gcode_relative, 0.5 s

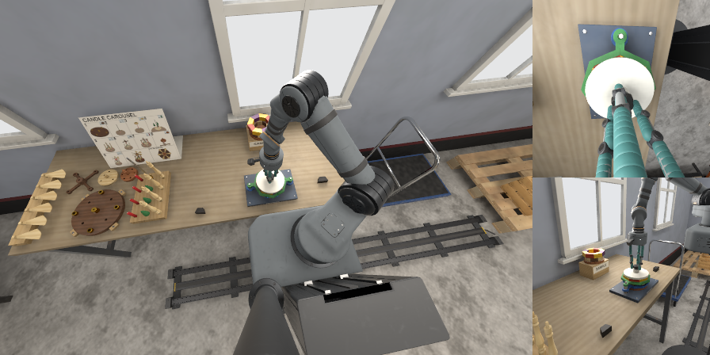R 415 72 140, 0 0 -100, -73 -69 0, 39. Base. Camera 3 159 936, 46 -7 -89, -16 -99 0

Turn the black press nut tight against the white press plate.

G91 G1 X-0.1 Y-0.1 Z-1.3 A-0.3 B0.1 C-60.6 S33.4
